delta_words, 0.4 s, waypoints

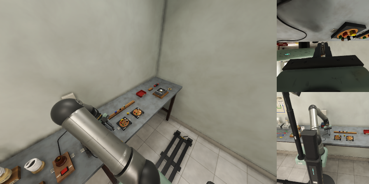R -209 657 424, 70 67 -23, 36 -7 93, 12. Base. Camera 1523, 0 58 81, 100 0 0

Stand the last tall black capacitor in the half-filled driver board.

R right 61 up 18 away 53 tipaway 19 cw 1 tipleft 26 close 12 B500500500
